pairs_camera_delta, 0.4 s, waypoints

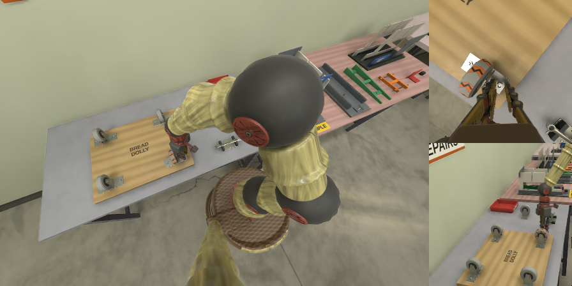R -169 60 784, -9 44 89, 49 -76 43, 21. Camera 800, 0 -43 -91

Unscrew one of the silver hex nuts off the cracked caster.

position x=-2 y=+1 z=+0 rotation rx=-4.9 ry=+24.8 rz=+49.0
